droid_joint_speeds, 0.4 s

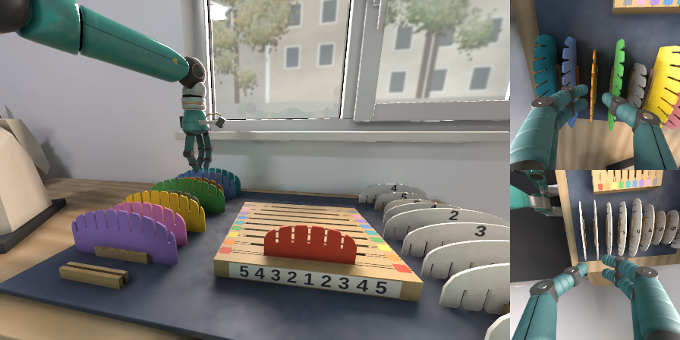R joints 121 100 -72 124 113 -95 52, 398 -304 265, 7 1 -100, 100 1 7, 19, tips 0 -19 145, 12 18 147, -12 18 147. L joints 113 60 -88 65 -80 81 -150, 649 277 128, 6 1 -100, -100 -1 -6, 20, tips 0 19 145, 12 -18 147, -12 -18 146. Torso joints 399. Base. Head 12 12. Camera 189 19 219, 96 20 -21, 21 -98 0

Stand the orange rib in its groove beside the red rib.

[0.00, 0.00, 0.00, 0.00, 0.00, 0.00, 0.00, 0.84, 0.000, 0.000, 0.000, 0.000, 0.000, 0.000, 0.000, 0.000, 0.000, -0.08, -0.04, 0.00, -0.16, -0.01, -0.06, -0.13, 0.84, 0.000, 0.000, 0.000, 0.000, 0.000, 0.000, 0.000, 0.000, 0.000, 0.000, 0.000, 0.000, 0.000, 0.00, 0.00]
